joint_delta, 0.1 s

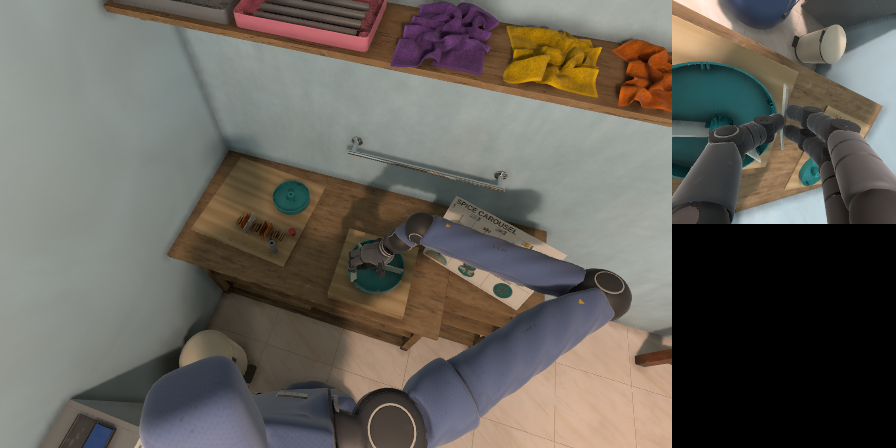R joints 91 73 -105 130 -55 3 62, 565 -277 195, 8 45 -89, 11 89 45, 0, tips 0 -10 177, 15 11 178, -15 10 178. Torso joints 740. Base. Camera 108 -148 1371, 48 -5 -88, -11 -99 0

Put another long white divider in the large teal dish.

R485564503482500550408500t500511495i500492497m500491496 B500500500
